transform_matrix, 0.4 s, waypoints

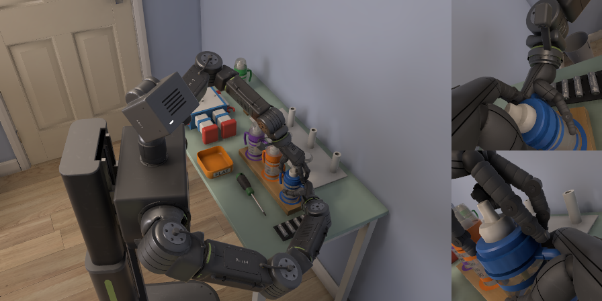R 473 197 73, -62 66 -43, 73 69 0, 48, tips 13 10 104, 17 70 105, 3 72 106, -11 73 102, -23 68 92. L 471 199 132, 0 0 -100, -80 60 0, 67, tips 13 -5 105, 20 -86 105, 5 -84 105, -8 -34 55, -18 -33 50. Base. Camera 150 -780 1147, 8 74 -67, 100 -10 0
right matrix: -0.292 0.728 -0.621 0.473 0.310 0.686 0.658 0.197 0.905 0.000 -0.425 0.073; gripper: 0.048; thumb: 0.013 0.010 0.104; index: 0.017 0.070 0.105; middle: 0.003 0.072 0.106; ring: -0.011 0.073 0.102; little: -0.023 0.068 0.092
left matrix: -0.602 -0.798 0.000 0.471 -0.798 0.602 -0.001 0.199 0.001 0.000 -1.000 0.132; gripper: 0.067; thumb: 0.013 -0.005 0.105; index: 0.020 -0.086 0.105; middle: 0.005 -0.084 0.105; ring: -0.008 -0.034 0.055; little: -0.018 -0.033 0.050
base: 0.000 0.000 0.000

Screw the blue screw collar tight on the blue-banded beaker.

right matrix: -0.291 0.728 -0.621 0.473 0.308 0.686 0.659 0.198 0.906 0.000 -0.424 0.073; gripper: 0.033; thumb: 0.011 0.037 0.098; index: 0.017 0.057 0.104; middle: 0.004 0.063 0.104; ring: -0.010 0.068 0.102; little: -0.022 0.065 0.092
left matrix: -0.849 -0.529 -0.003 0.471 -0.529 0.849 0.005 0.200 0.000 0.006 -1.000 0.131; gripper: 0.063; thumb: 0.013 -0.010 0.105; index: 0.020 -0.087 0.105; ring: -0.008 -0.034 0.054; little: -0.017 -0.033 0.049
